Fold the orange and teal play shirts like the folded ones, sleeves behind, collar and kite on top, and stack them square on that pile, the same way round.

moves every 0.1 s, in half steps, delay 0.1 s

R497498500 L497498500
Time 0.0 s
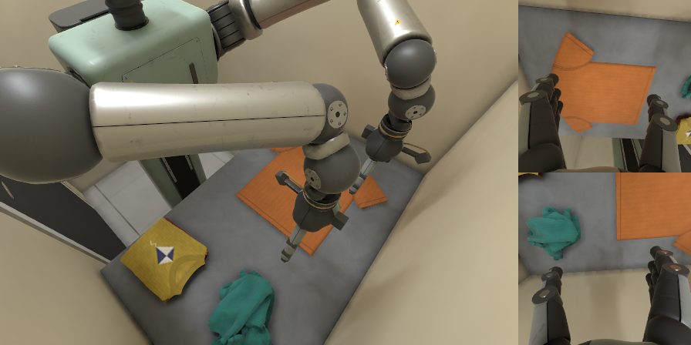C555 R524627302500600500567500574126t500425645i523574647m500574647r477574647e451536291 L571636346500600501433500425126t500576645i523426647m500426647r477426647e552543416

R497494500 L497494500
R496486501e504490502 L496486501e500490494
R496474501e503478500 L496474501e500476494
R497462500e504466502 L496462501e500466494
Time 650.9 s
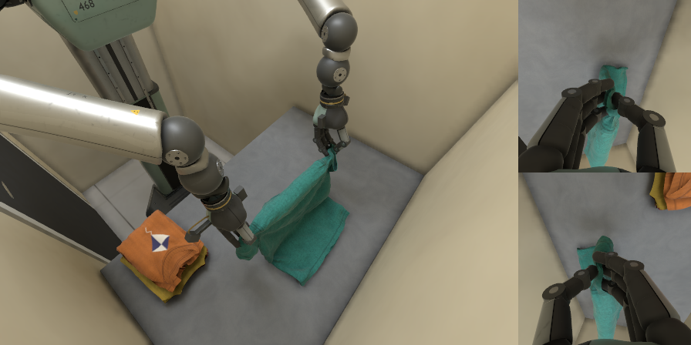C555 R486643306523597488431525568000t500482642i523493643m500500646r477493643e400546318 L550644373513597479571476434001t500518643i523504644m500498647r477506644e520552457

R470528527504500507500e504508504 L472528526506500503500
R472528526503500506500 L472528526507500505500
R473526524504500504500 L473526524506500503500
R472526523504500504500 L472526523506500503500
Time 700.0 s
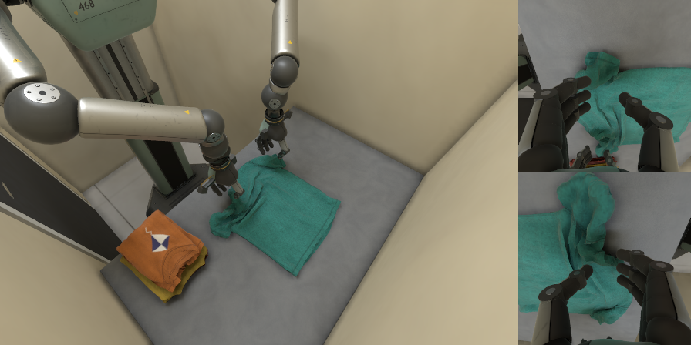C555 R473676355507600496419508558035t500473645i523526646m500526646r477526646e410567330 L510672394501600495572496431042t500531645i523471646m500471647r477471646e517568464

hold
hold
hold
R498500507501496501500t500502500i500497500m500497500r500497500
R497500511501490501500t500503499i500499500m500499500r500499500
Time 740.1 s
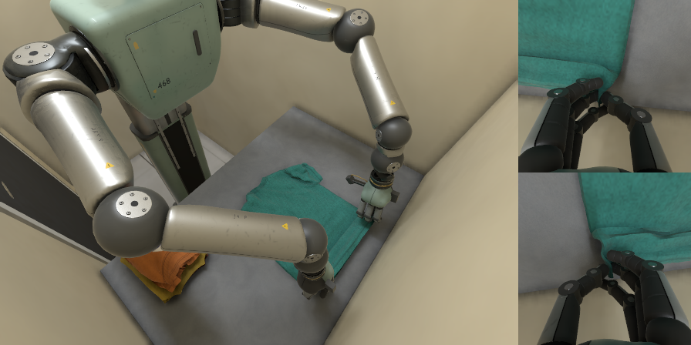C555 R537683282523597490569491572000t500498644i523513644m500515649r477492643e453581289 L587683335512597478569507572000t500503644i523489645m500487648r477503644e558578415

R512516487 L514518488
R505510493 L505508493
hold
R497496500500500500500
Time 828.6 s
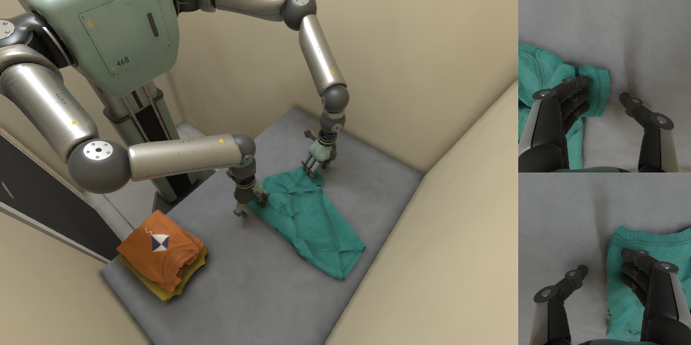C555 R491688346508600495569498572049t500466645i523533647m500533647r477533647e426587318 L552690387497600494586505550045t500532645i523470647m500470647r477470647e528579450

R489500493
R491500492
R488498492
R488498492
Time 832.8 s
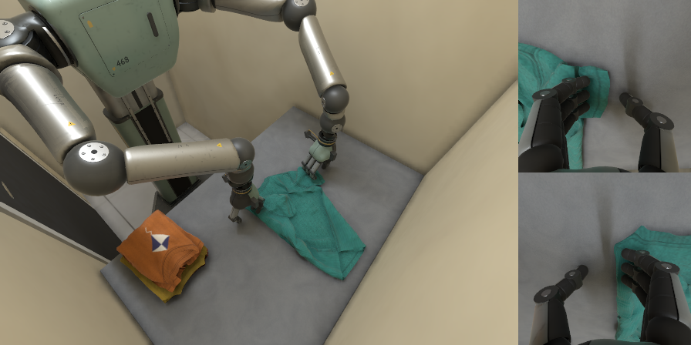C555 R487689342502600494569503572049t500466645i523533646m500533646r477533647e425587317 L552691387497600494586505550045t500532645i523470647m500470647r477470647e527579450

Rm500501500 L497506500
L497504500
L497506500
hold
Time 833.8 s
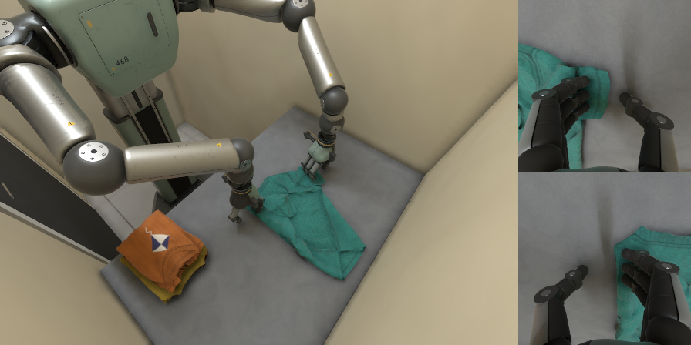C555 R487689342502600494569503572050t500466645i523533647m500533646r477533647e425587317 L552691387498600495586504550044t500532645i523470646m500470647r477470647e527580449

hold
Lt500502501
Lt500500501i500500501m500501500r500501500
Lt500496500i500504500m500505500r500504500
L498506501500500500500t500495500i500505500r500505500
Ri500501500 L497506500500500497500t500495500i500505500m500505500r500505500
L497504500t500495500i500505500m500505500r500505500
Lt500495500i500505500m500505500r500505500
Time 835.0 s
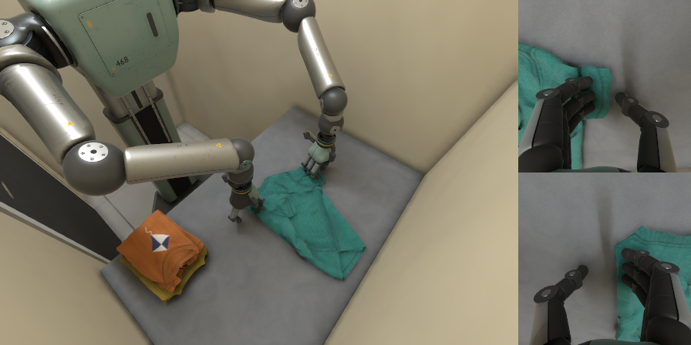C555 R487689342502600494569503572050t500466645i523533647m500533646r477533647e425587317 L552691386499600495586503550028t500525645i523474646m500479647r477479647e527580449

Lt500495500m500505500r500505500
Lt500495500i500505500m500505500r500505500
Lt500495500i500505500m500506500r500505500
Lt500495500i500505500m500506500r500505500
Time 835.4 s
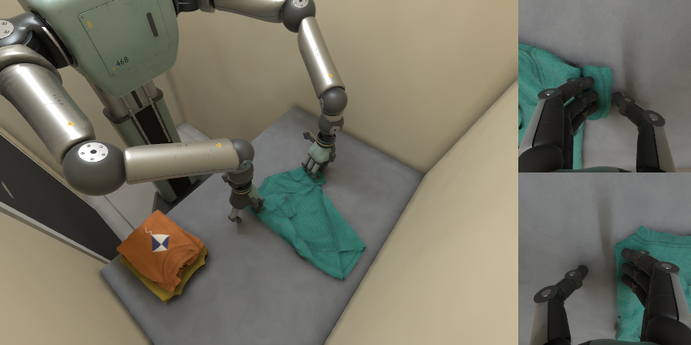C555 R487689342502600494569503572049t500466645i523533647m500533646r477533647e425587317 L552691386499600495586504550018t500519645i523476647m500483647r477485647e527580449

Lt500495500i500501500m500506500r500505500
Lt500495500m500506500r500505500
Lt500495500i500499500m500507499r500505500
Lt500495500m500502499r500505500
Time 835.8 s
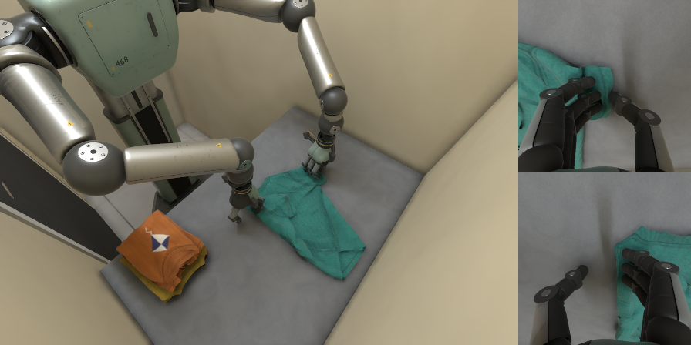C555 R487689342502600494569503572049t500466645i523533647m500533646r477533647e425587317 L552691386499600495586504550009t500514645i523478647m500487648r477490647e527580449

L499506506t500495500r500506500
Ri500499500 Lt500495500r500506500
Lt500494500r500506500
hold
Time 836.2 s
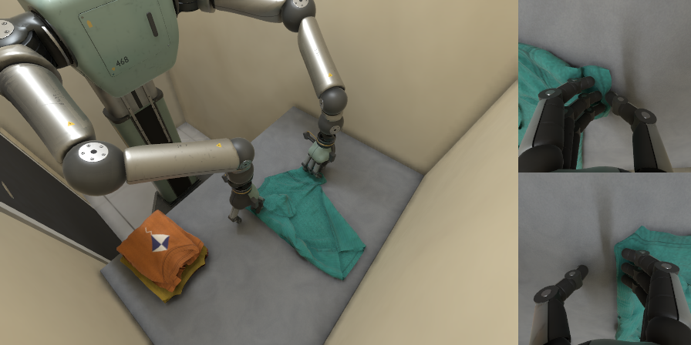C555 R487689342502600494569503572049t500466645i523533647m500533646r477533647e425587317 L552691386499600495586504550004t500509645i523477646m500488647r477496647e527580449

Lt500494499r500503499
Lt500497498i500501500m500503499r500503498
Lt500492496i500505499m500506498r500505497
Lt500487493i500508498m500509497r500507496
Ri500501500m500500501 Lt500485492i500508498m500510496r500508496
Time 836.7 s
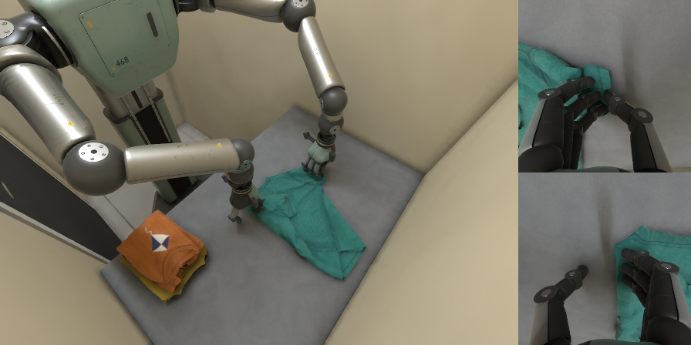C555 R487689342502600494569503572049t500466645i523533646m500533646r477533647e425587317 L552691386499600495586504550000t500506645i523477646m500488647r477500646e527580449

Ri500501500 Lm500510497r500506498
hold
L497504503
hold
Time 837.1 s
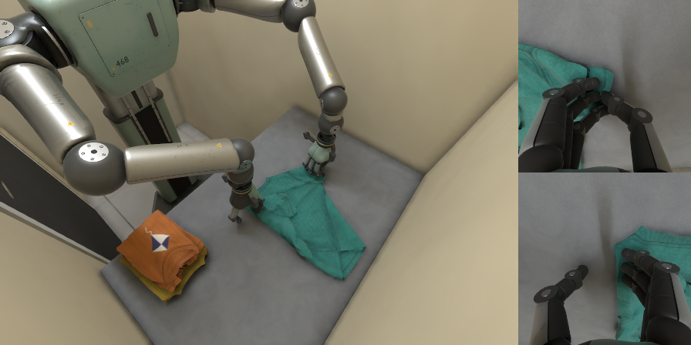C555 R487689342502600494569503572049t500466645i523533646m500533647r477533647e425587317 L552691386499600495586503550000t500504644i523484644m500487647r477505645e527580449

Ri500500501m500501500 Lr500503498
Rm500501499
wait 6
R497496500502500499500i500500499 L497502503
R497490500500500497500 L494500502
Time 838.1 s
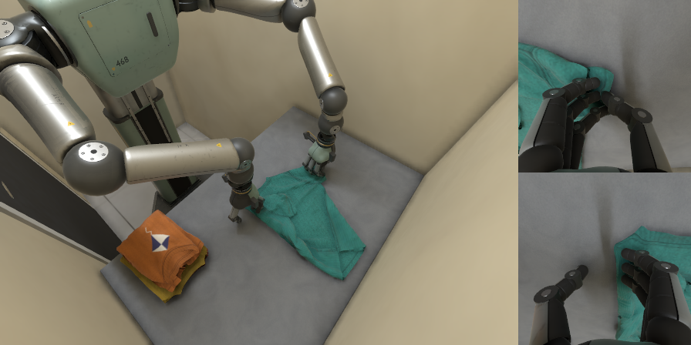C555 R487689342502600494569503572050t500466645i523533647m500533646r477533647e425587317 L552691386499600495586503550000t500504644i523484644m500487647r477505644e527580449

R498486501501500494500e498488494 L494498502502498499500
R498482501501500494500 L494494502
R497480500502500493500 L494492502
R497480500502500493500i500500501 L494492499i500501500m500512496
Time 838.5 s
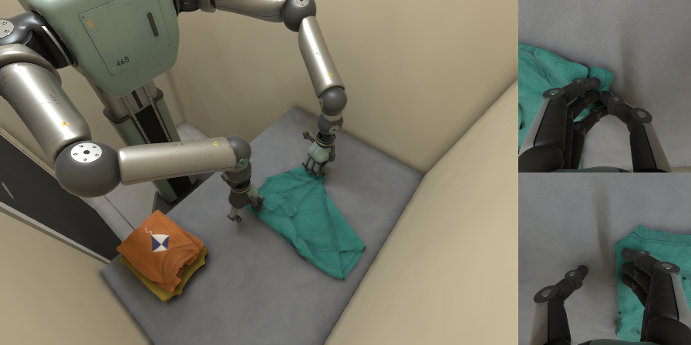C555 R487687342505600495569500572050t500466645i523533646m500534646r477533647e423585315 L552691387500600495586503551000t500503644i523485644m500486647r477506644e527579449

R499480498502500493500m500499500 L494490499499498498500
R499480496502500493500 L494490499
R499478493 L494490502500498500500
R500478487502500496500 L494490502
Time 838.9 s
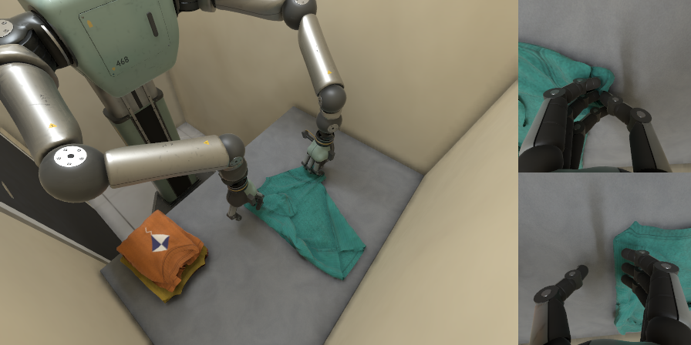C555 R487682342510599496569495572050t500466645i523533647m500533646r477533647e420583311 L551689386500600495586502552000t500502643i523485644m500486648r477506644e528579450

R504476476501500494500 L494490502500496500500
R504476466501500494500 L491490502
R504478461502500496500 L491490502499498498500
R503482456502500496500 L493490501499498498500
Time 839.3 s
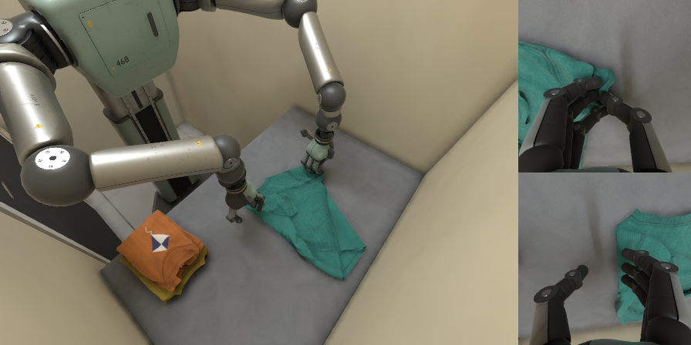C555 R488678337514599497569493572049t500466645i523533647m500533646r477533647e416580308 L550688387500600495584503554000t500502643i523485644m500486648r477506644e528578452

R503484456502500496500 L493490501500496500500
R504486458 L494490502
R504488458499500498500 L494492502500498500500
R502490458 L496492501500498500500
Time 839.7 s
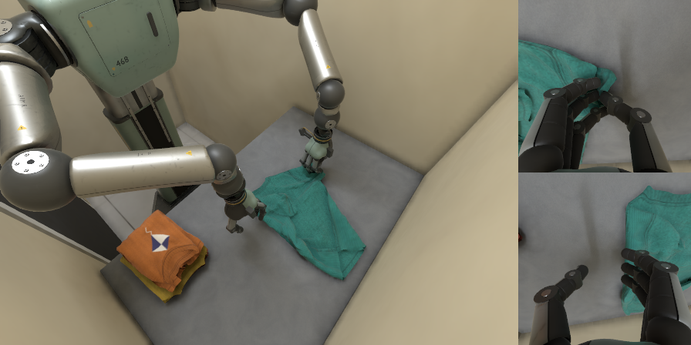C555 R489674327516599498569490572049t500466645i523533647m500533646r477533647e412578305 L549686387501600495583502555000t500502643i523485644m500486648r477506644e528577453

R500492456 L496492501500498500500
R500494456 L494492499500498500500
R500494459498500501500 L496494501
R500494459 L496494501500498500500
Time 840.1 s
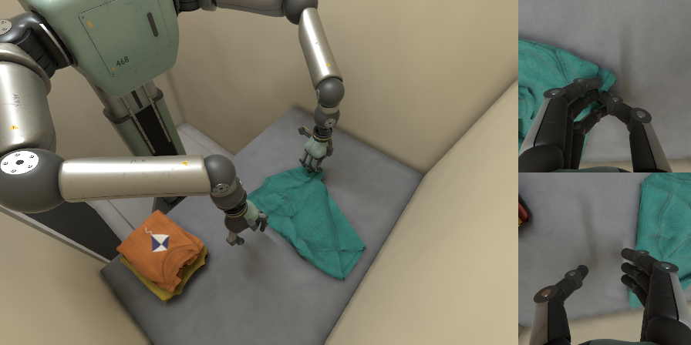C555 R490673318516599498569490572049t500466645i523533647m500533646r477533647e410577304 L548685387501600495582502556000t500502643i523485644m500486648r477506644e529576453

R500496462 L496494501
R499498467 L496494501500498500500
R499498480
hold
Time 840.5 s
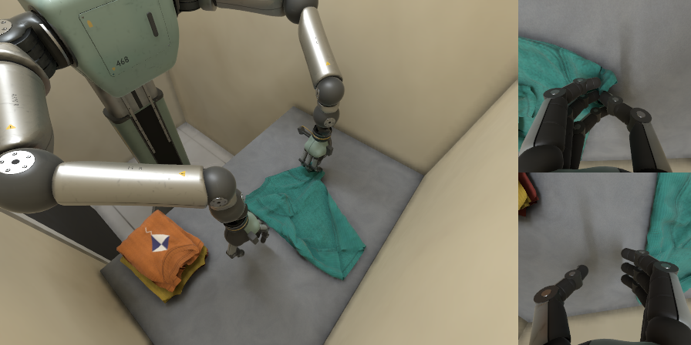C555 R490672309516599497569491572049t500466645i523533647m500533646r477533647e410576304 L548684387501600495582503558000t500502643i523485644m500486648r477506644e529576454

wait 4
R497498503
hold
hold
hold
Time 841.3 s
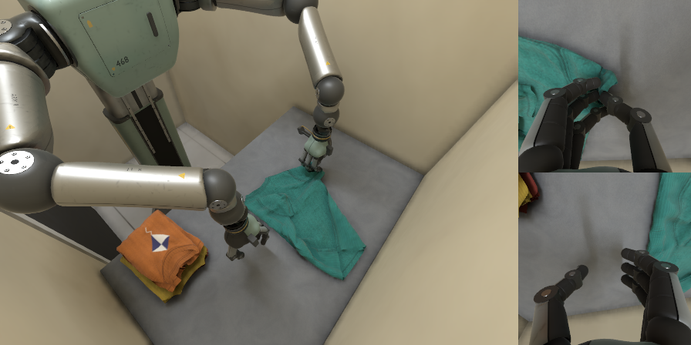C555 R490672309516599497569491572049t500466645i523533647m500533646r477533647e410576304 L548684387501600495582503558000t500502643i523485644m500486648r477506644e529576454

L495490497499498498500
L489482493499494498500
L487478490496494498500
L487478487496494498500
L486478486497494500500
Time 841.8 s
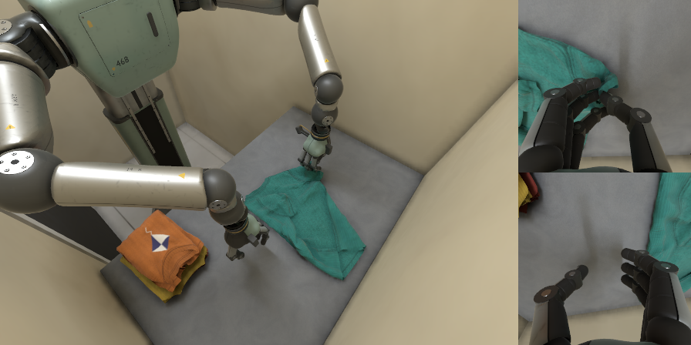C555 R491672309516599497569491572049t500466645i523533647m500533646r477533647e410576304 L546681385502600493580503560000t500502643i523485644m500486648r477507643e529575455

L485478484497492500500
L483478483496492498500
L482478484496492498500
L479480484497492500500
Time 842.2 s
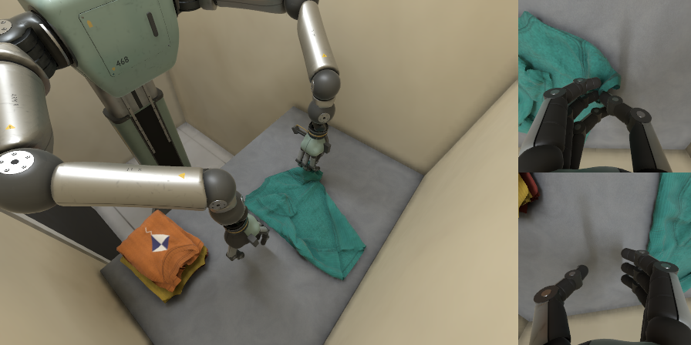C555 R491672309516599497569491572049t500466645i523533647m500533646r477533647e410576304 L544677381503600491577504564000t500501643i523485644m500486648r477507643e529573455

L481482482496490498500
L481482480494488499500
L478482479494486499500
L477482478496486498500
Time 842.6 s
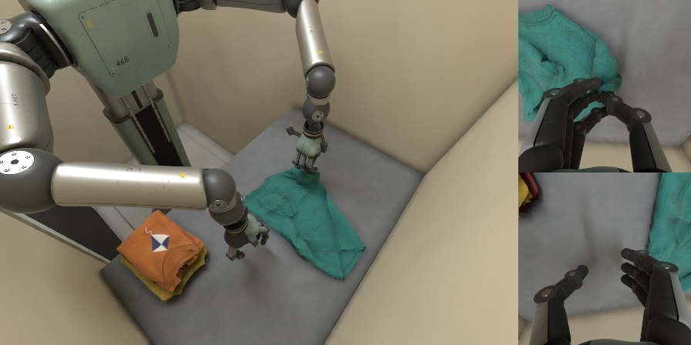C555 R490672309516599497569491572049t500466645i523533647m500533646r477533647e410576304 L540673377505599488571505570000t500501643i523485644m500486648r477507643e529573454

L477484478496486498500
L475486476496486498500e497494477
Re508494504 L475488476496486498500
L475488476496486498500
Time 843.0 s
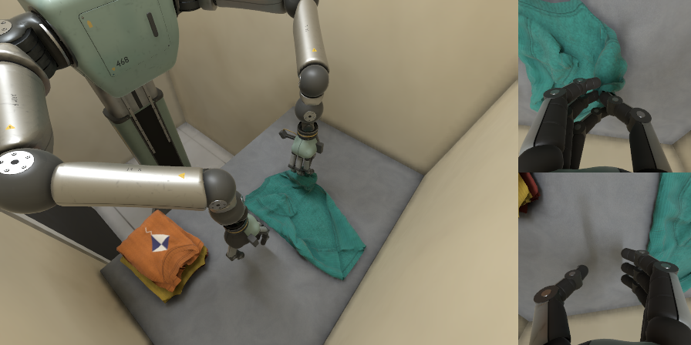C555 R491672309516599497569491572049t500466645i523533647m500533646r477533647e410577304 L535670372507599485564507577000t500501643i523485644m500486648r477507643e529572452

L475490476496486498500
L475498479497486497500
L474500475497484497500
L474506475499484498500
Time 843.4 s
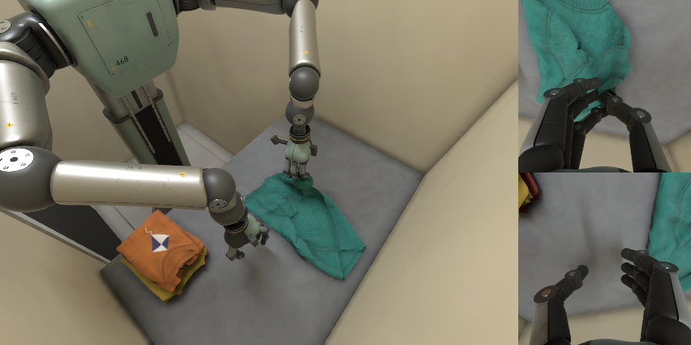C555 R490672309516599497569491572049t500466645i523533647m500533646r477533647e410575304 L530668366511598484555508583000t500501643i523485644m500486648r477507643e527571447

L474510475499486498500
L475516476500488497500
L475518476500486497500
L478518476500486497500
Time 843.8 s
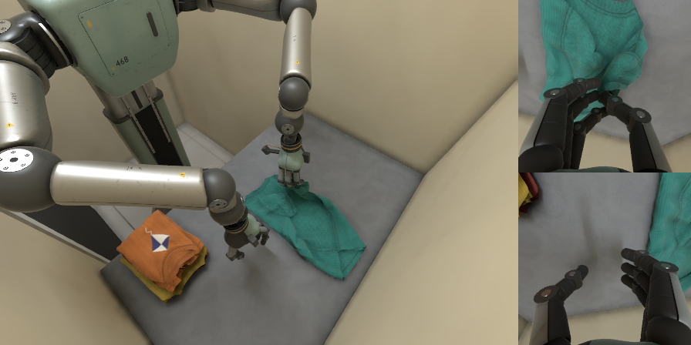C555 R490672309516599497569491572049t500466645i523533647m500533646r477533647e410575304 L525671361514598485546507589000t500501643i523485644m500486648r477507643e525574440

L478518479500488497500
L479518481499488498500
L482516481499488498500
L483518483502488499500
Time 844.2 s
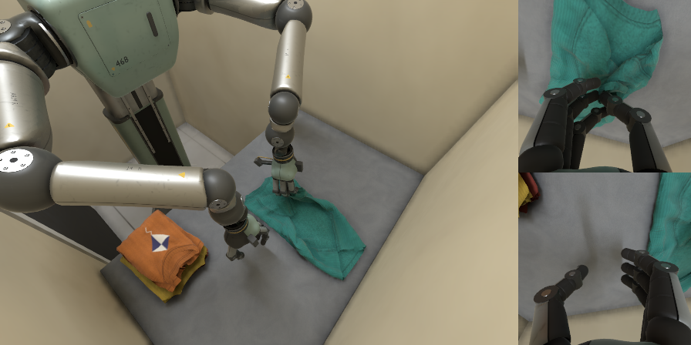C555 R490672308516599497569491572049t500466645i523533647m500533646r477533647e410575304 L521675356517598487537506593000t500501643i523485644m500486648r477507643e522578433

L483516485503488497500
L486516489503490497500
L487516490502490499500
L488516489502490499500
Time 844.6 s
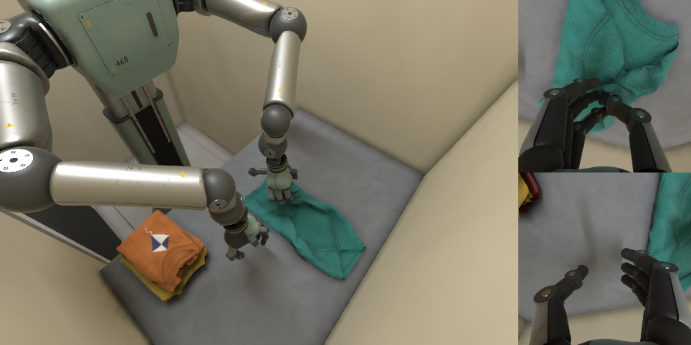C555 R490672308516599497569491572049t500466645i523533647m500533646r477533647e410575304 L518679352519598490529504596000t500501643i523485644m500486648r477507643e518581426

L490514490502492499500
hold
hold
hold
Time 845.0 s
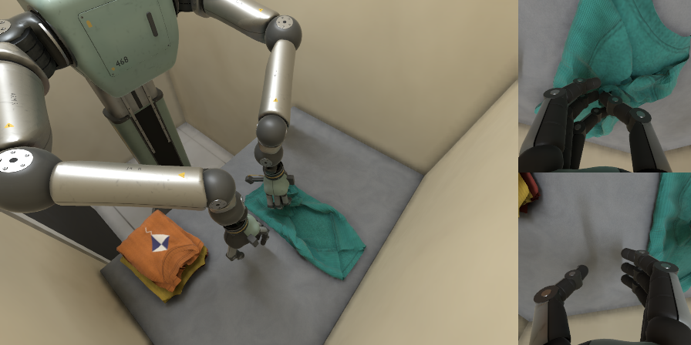C555 R490672308516599497569491572049t500466645i523533647m500533646r477533647e410575304 L516682350520598492523503597000t500501643i523485644m500486648r477507643e515583422

hold
hold
hold
L500500503
hold
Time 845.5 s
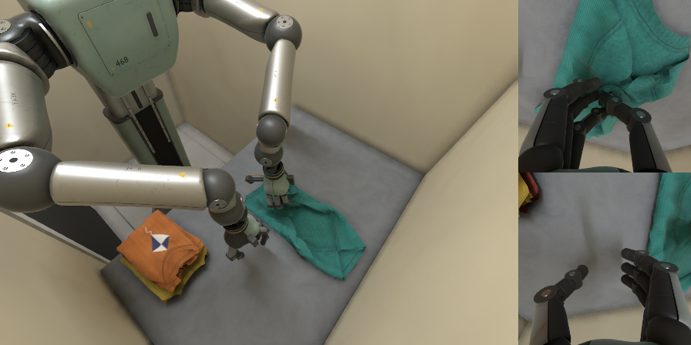C555 R490672308516599497569491572049t500466645i523533647m500533646r477533647e410575304 L516682350520598492524503597000t500501643i523485644m500486648r477507643e515583422

hold
L500498503
hold
L494498502501504502500
L487500500500512503500
L482502500500518503500
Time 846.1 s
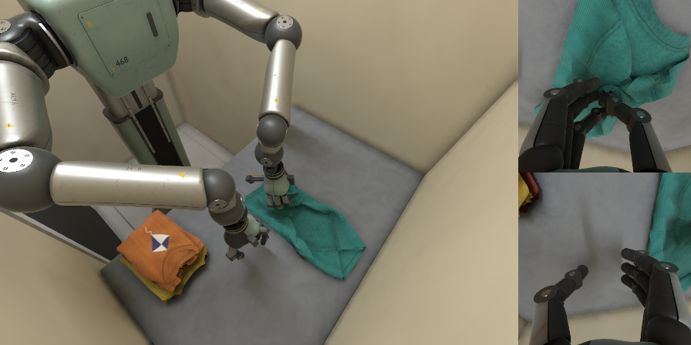C555 R490672308516599497569491572049t500466645i523533647m500533646r477533647e410575304 L516683350520598492525503597000t500501643i523485644m500486648r477507643e515583422

L477502500500520503500
L476502499500524503500
L475504497500524503500
L476504499500522503500
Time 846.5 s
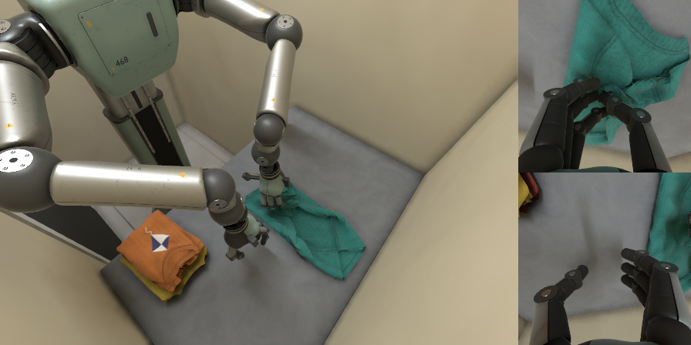C555 R490672308516599497569491572049t500466645i523533647m500533646r477533647e410575304 L511683349516598489539504592000t500501643i523485644m500486648r477507643e515583423

L477502500498520504500
L484500500500514503500
hold
L496498501500502500500
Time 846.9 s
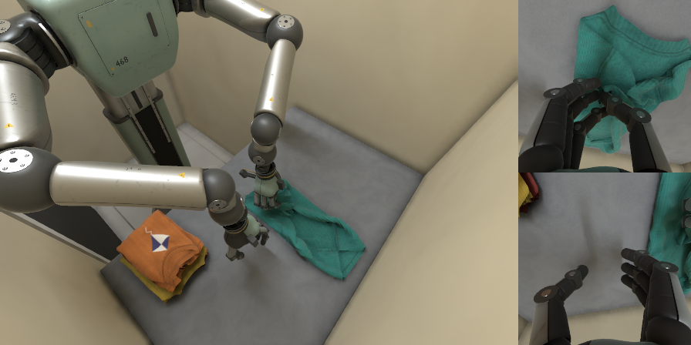C555 R490672308516599497569491572049t500466645i523533647m500533646r477533647e410575304 L507684349512598487552505585000t500501643i523485644m500486648r477508643e516583424

L500498503
hold
hold
hold
hold
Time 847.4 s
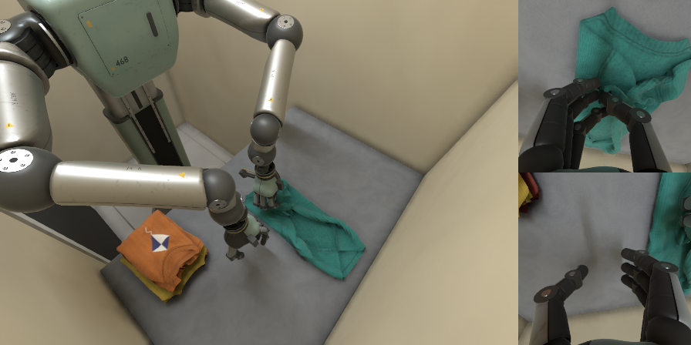C555 R490672308516599497569491572049t500466645i523533647m500533646r477533647e410575304 L507684349512598487552505585000t500501643i523485644m500486648r477508643e516583423

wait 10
L498500501t500491495r500499500
Lt500501498i500498501m500506497r500490502
L497500500t500514501i500495502m500498498r500482503
Lt500520502i500494502m500494499r500477503
L496498501t500521502m500492499r500481502
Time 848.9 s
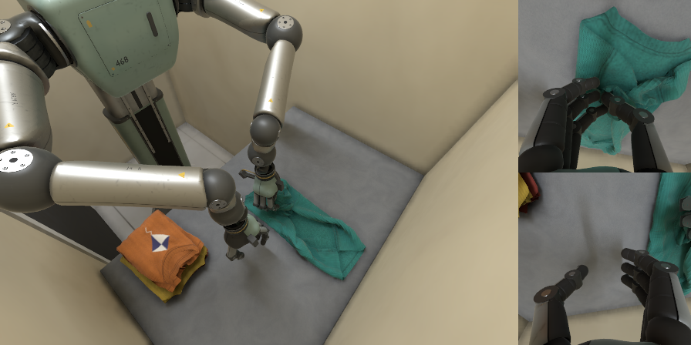C555 R490672308516599497569491572049t500466645i523533647m500533646r477533647e410575304 L506685348512598487552505585003t500507643i523483646m500486646r477497645e515584423

L494498499t500513502m500494501r500486502
L493498498t500506501r500493501
L495496497m500500501
L493496495m500501500
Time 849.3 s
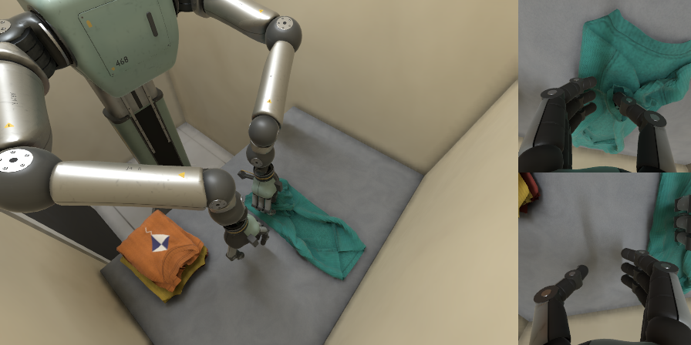C555 R490672308516599497569491572049t500466645i523533647m500533646r477533647e410575304 L506685348512598487552505585026t500522645i523480646m500479647r477481647e515584423

L492494493r500499500
L489494493
L491494495
L493496498
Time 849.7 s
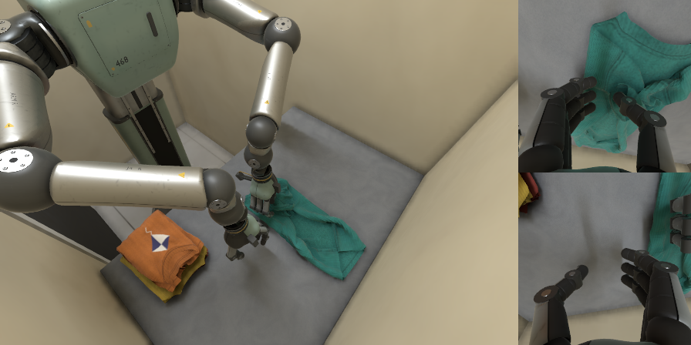C555 R490672308516599497569491572049t500466645i523533647m500533646r477533647e410575304 L504684346512598487552505585025t500522645i523480646m500480647r477480647e514584421

hold
hold
L500498503
L500494503498500501500t500501500i500499500m500499500r500499500
L497480500497502500500t500505500i500495500m500495500r500495500e504486502
